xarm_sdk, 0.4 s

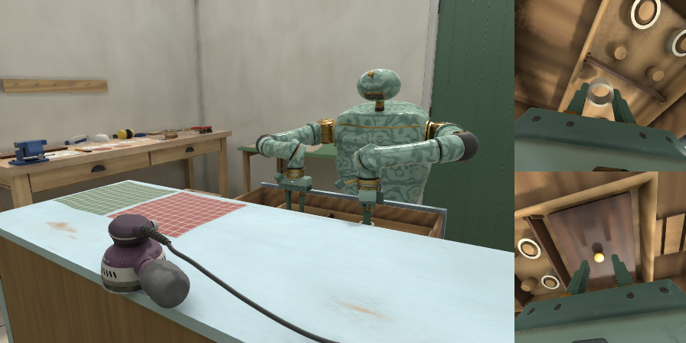R 564 -171 73, 0 0 -100, 0 -100 0, 41. L 614 103 79, 1 2 -100, -97 -26 -1, 42. Base. Camera 1622 386 486, -81 -55 -22, -56 83 -2
right.set_servo_cartesian([563.9, -171.4, 72.9, -179.8, 0.1, 0.1])
right.set_gripper_position(316)
left.set_servo_cartesian([614.0, 103.4, 79.2, -179.4, 1.1, -75.0])
left.set_gripper_position(325)
base.move(0.0, 0.0, 0.0)

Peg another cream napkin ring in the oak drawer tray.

right.set_servo_cartesian([564.2, -171.5, 72.6, -179.7, 0.1, 0.1])
left.set_servo_cartesian([610.5, 37.1, 69.7, -179.3, 0.9, -89.1])
left.set_gripper_position(249)
base.move(0.1, 0.2, 0.0)
